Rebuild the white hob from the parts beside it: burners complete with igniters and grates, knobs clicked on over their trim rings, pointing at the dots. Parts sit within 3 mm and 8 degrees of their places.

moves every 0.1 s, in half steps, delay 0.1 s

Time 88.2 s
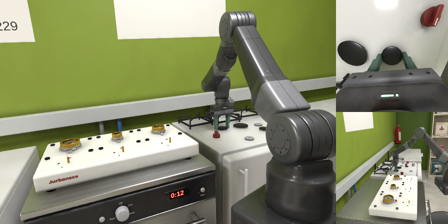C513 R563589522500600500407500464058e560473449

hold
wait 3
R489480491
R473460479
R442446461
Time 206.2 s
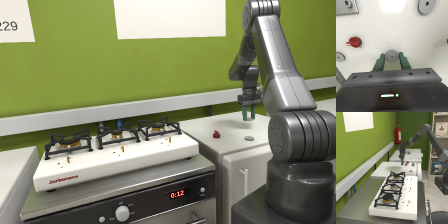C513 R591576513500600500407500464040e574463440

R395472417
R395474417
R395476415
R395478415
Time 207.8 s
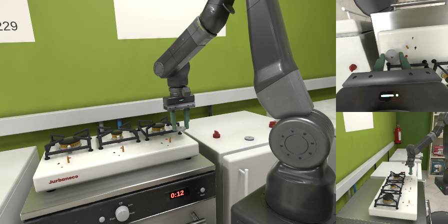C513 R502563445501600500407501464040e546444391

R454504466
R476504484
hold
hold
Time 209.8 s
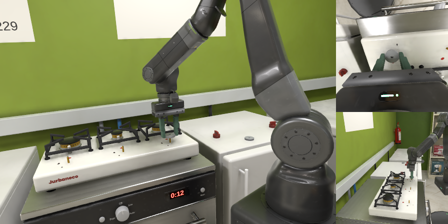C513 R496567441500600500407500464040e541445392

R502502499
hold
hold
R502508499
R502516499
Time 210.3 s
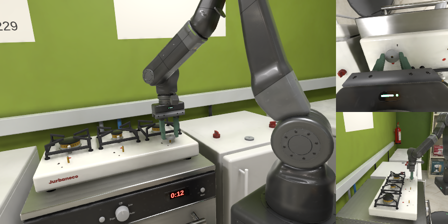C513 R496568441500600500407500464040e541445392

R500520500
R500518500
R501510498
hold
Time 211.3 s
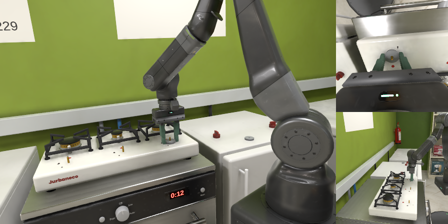C513 R496572441500600500407500464048e539446393

hold
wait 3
R504472501
R512446507
R539428526
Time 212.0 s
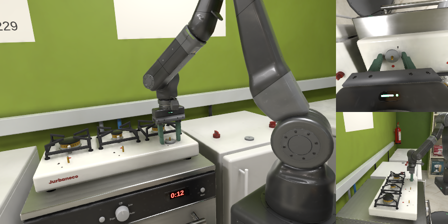C513 R496568441500600500407500464055e542445392

R570430546500500500503
R592446562
R604468569
R607486572
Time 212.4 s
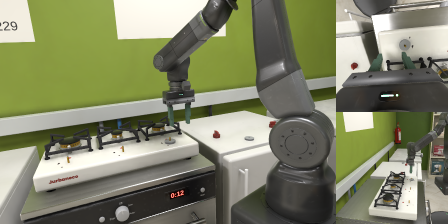C513 R511556452499600500407499464055e554442390

R610494573
R610502573
R610506573
R610510573
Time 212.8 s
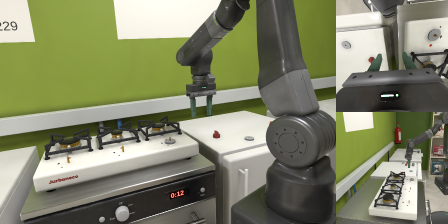C513 R534555467499600500407499464058e559442397

R610514573
R610516573
R610518573
R607522572
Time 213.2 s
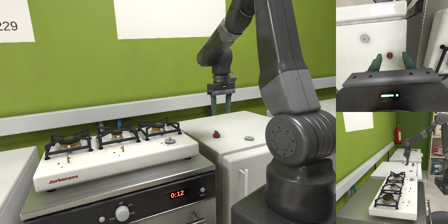C513 R558558482499600499407499464058e564446409

R607524572
R607524572
R607526572
R607526572
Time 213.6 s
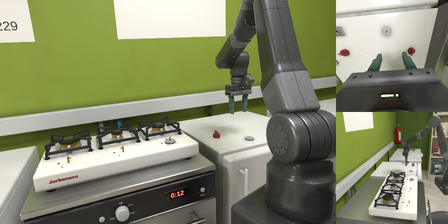C513 R581562498499600499407499464058e571452424

R607528572
R607530570
R607530570
R605530571
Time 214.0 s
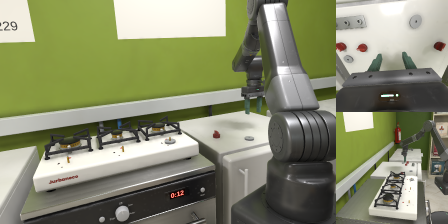C513 R604568513499600499407499464058e582463439

R604532569
R602536569
R602536567
R594536563
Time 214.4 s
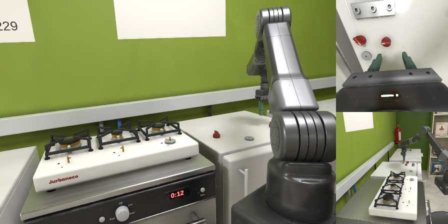C513 R626576528500600499407499464058e594479453

R584534556
R562528540
R540520523
R518510511
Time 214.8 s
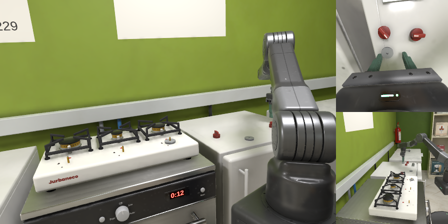C513 R642582539500600499407499464058e602494461

hold
hold
hold
hold
hold
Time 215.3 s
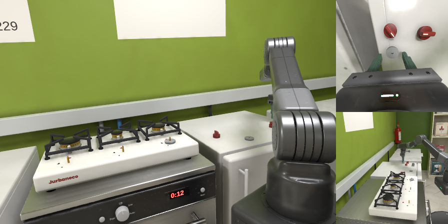C513 R644584540500600500407500464058e602496462

R497496497
hold
R499496496
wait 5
R499512496
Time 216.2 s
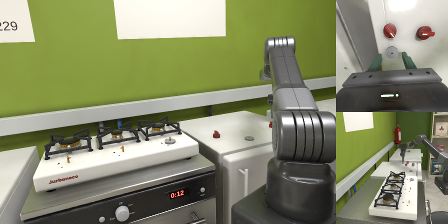C513 R643583539500600500407500464058e602495462

R499524496
R499528498
R499522498
hold
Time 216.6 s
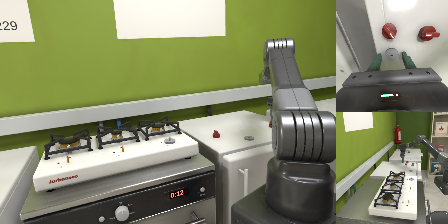C513 R643589540500600500407500464058e602497463

R499502496
hold
R499498498500500500460
R501496498500500500460
R501498498500500500460
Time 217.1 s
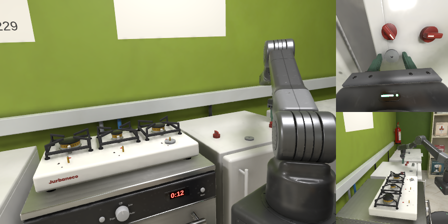C513 R643589539500600500407500464058e602498463

hold
R499498498500500500460
R499496498502500499490
R499498496502500499490
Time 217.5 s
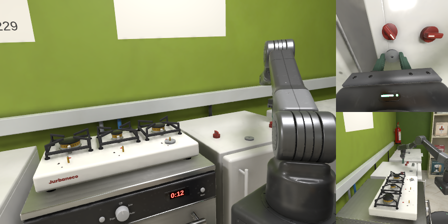C513 R644589540500600500407500464039e603497463

R499498496500500500490
hold
hold
hold
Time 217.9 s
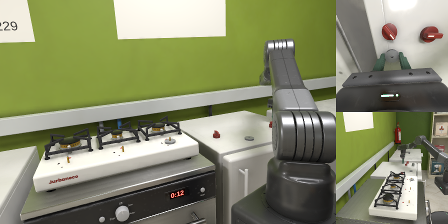C513 R643589539500600500407500464039e602497463

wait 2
R489474493
R474452483
R445440464
R417444448
R401448436
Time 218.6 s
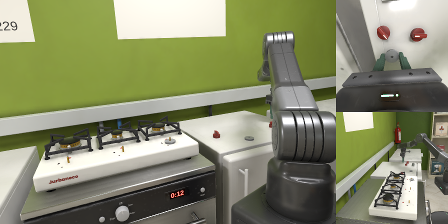C513 R635580535500600500407500464039e596483456

R396456431
R394464432
R392468432
R392470432
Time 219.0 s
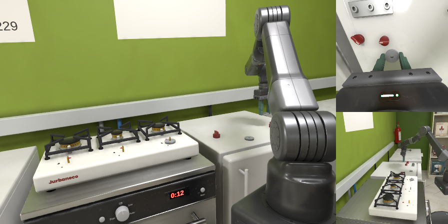C513 R613572521500600500407501464039e583466443

R391472430
R391474430
R391474430
R391476430
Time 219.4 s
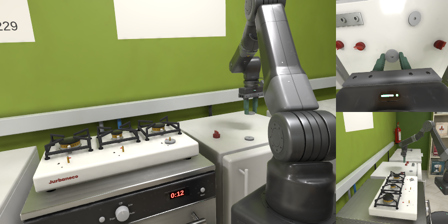C513 R589566507501600500407501464039e572455429

R391478430
R391480430
R391480430
R391482430
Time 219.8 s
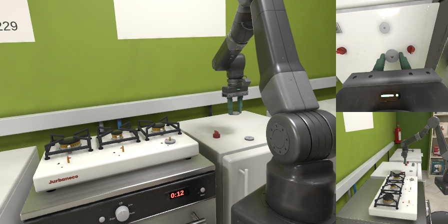C513 R566562493501600500407501464039e563448416

R389484431
R389484431
R389484431
R389486431
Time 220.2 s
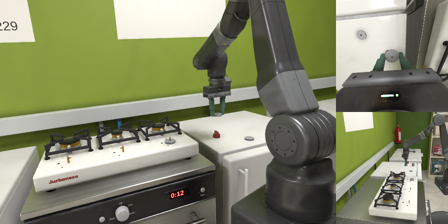C513 R543559478501600500407501464039e557445404

R389488431
R390488433
R390490433
R389492431
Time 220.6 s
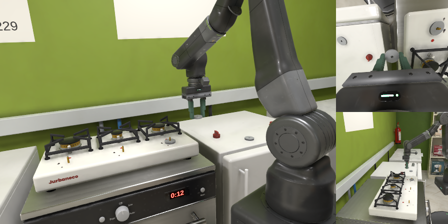C513 R519556464501600500407501464039e551443396

R389492431
R389494431
R387496432
R387498432
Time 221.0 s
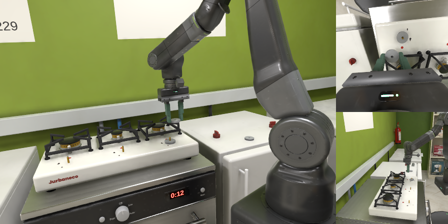C513 R496555450501600500407501464039e544444391

R388500434
R388506434
R390512433
R400518438
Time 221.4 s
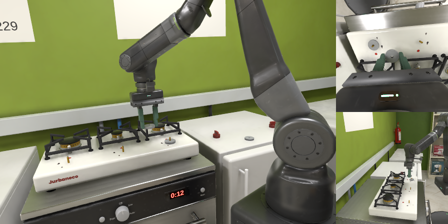C513 R472556435501600500407501464039e532448388

R413524447
R439530464
R465530479
R487518491
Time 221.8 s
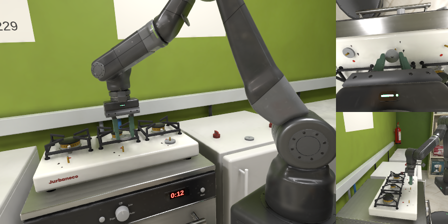C513 R455562426501600500407501464039e522453387

hold
R502498501
hold
hold
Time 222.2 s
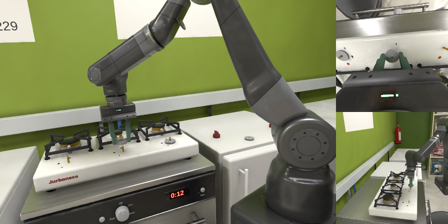C513 R454563425500600500407500464039e521453387

hold
R504498501
R505498503
hold
hold
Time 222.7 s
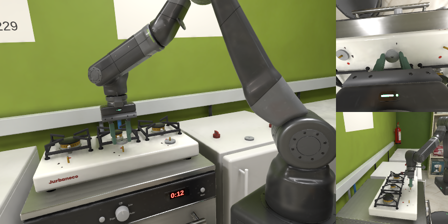C513 R455563426500600500407500464039e521453387

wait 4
R504508499
R504516499502500501500
R502518499
R502514499
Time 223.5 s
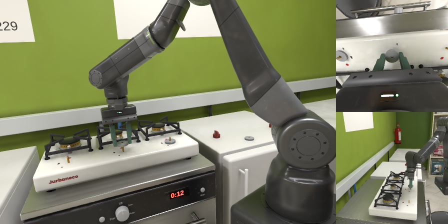C513 R455566425500600501407500464039e520454387

hold
hold
hold
R504508499
R502518499
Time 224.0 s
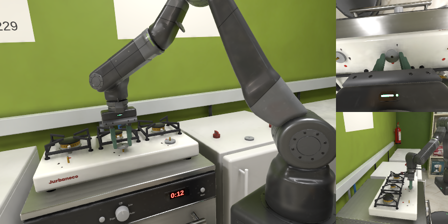C513 R455567425500600501407500464039e519454387

R502520499
R502518501
hold
R504502499
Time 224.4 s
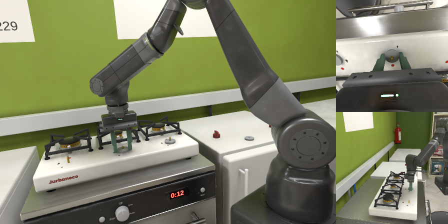C513 R455572426500600501407500464039e517455388

hold
hold
R502498499500500500516
hold
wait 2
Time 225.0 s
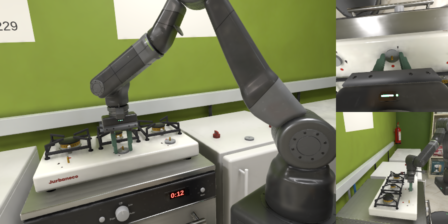C513 R455572425500600501407500464039e517455388

hold
hold
hold
hold
hold
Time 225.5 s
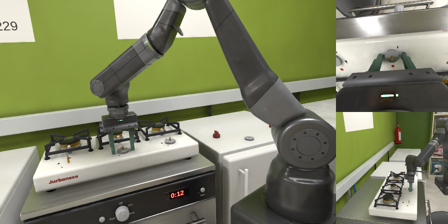C513 R455572425500600501407500464055e517455388

hold
R507470502
R514442506500500500503
R546424520
R581426534
R608446545
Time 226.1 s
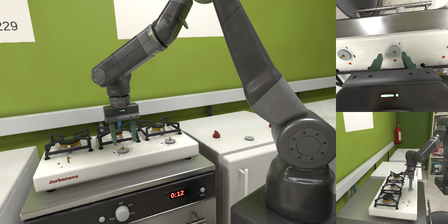C513 R461560428500600501407500464055e529449387

R618470552
R623492555
R628502555
R628510555
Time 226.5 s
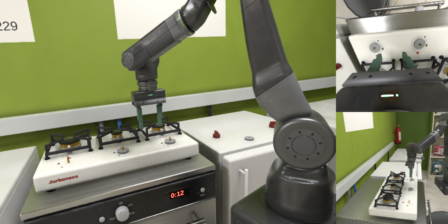C513 R486555439499600501407500464058e545443388

R625516554
R625522554499500498500
R625526554
R623528555
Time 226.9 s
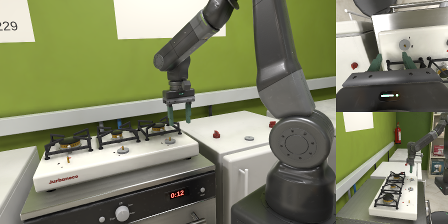C513 R513558451499600500407499464058e554442391

R623530555
R623534555
R623536553
R621538553
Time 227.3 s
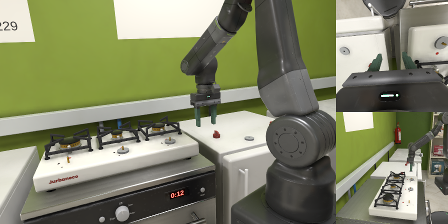C513 R538565462499600500407499464058e559443399

R621540553
R621544553
R619544554
R611544550
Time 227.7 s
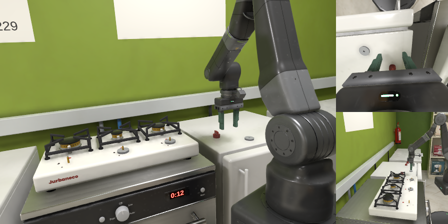C513 R564573473499600500407499464058e564447413

R599544543
R572538532
R546530522
R522516510
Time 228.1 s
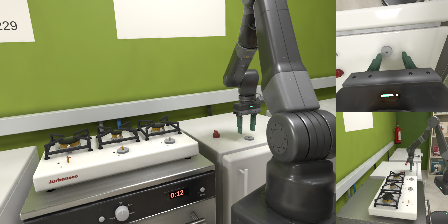C513 R582582481499600500407499464058e571452424

hold
hold
hold
hold
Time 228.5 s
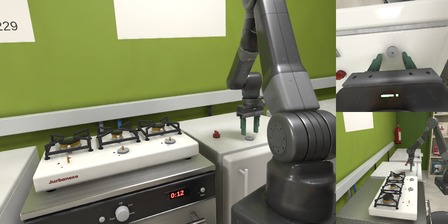C513 R584583482500600500407500464058e571453425

hold
R497500497
hold
hold
hold
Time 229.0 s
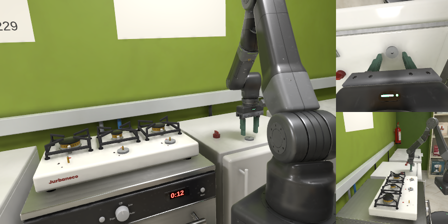C513 R584583482500600500407500464058e571453425

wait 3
R499512496
R499524496
R499528498
R499522498
R499512498
